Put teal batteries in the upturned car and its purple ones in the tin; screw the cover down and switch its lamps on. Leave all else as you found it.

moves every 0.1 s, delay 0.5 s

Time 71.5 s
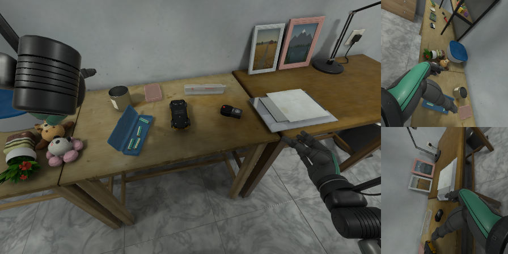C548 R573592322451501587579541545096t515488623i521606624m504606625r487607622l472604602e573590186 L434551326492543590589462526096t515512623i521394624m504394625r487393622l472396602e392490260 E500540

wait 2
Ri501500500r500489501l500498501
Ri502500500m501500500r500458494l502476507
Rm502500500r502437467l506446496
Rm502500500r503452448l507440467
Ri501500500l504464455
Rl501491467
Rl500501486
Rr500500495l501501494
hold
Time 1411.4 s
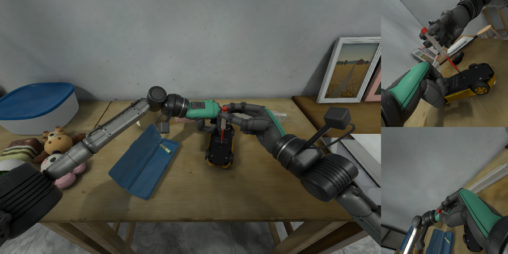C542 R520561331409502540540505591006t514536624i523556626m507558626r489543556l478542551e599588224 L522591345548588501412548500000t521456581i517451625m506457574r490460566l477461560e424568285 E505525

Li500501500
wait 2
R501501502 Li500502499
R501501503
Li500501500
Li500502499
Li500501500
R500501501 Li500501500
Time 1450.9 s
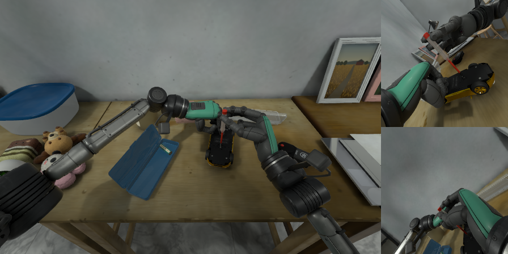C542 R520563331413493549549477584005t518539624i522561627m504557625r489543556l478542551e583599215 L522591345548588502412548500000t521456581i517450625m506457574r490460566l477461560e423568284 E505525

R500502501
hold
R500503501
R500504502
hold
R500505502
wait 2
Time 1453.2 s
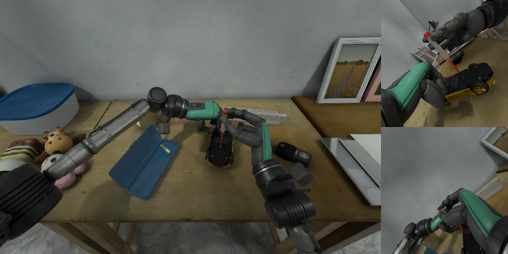C542 R520564331423491563563476573005t519541624i522563627m504558625r489543556l478542551e562605207 L522592345548588502412548500000t521456581i517449625m506457574r490460566l477461560e424568285 E505525

Re506500501
Re512499502
Re516499503
Re517498504
Re519498505
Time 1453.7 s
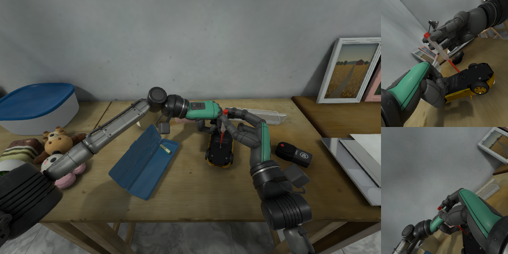C542 R520564331425491566566476571005t520541623i522563627m504558625r489543556l478542551e558605206 L522592345548588502412548500000t521456581i517449625m506457574r490460566l477461560e424568285 E505525

R500505502e521497506
Re523495507
Re526494509
Re519495506
R500506502
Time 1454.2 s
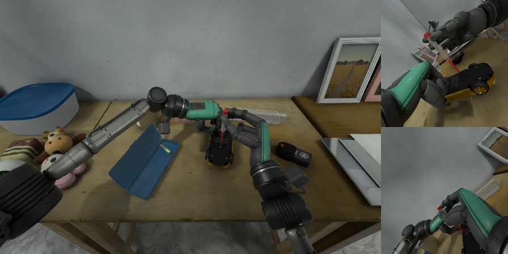C542 R520564331426491566566476571005t520541623i522563627m504559625r489543556l478542551e564605207 L522591345548588502412548500000t521456581i517449625m506457574r490460566l477461560e424568285 E505525

R499506501499501500500 Li499498500
R499506501499503500500
R499505501499506500500
R498505500499509499500e474506491
R497505500499510499500e473505491
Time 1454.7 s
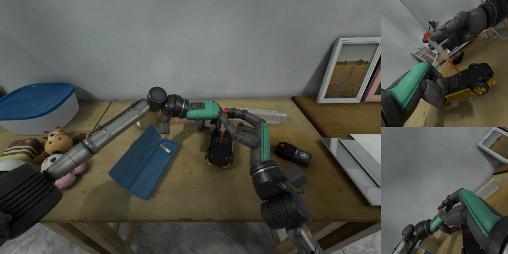C542 R520564331426491566566476571005t520541623i522563627m504559625r489543556l478542551e575603211 L522591345548588502412548500000t521456581i517449625m506457574r490460566l477461560e424568285 E505525

R497505500500510499500e478503493
R498505501500509500500e484502496
R499505501499507500500e490501498
R499504501499505500500e494501499
Re497501499
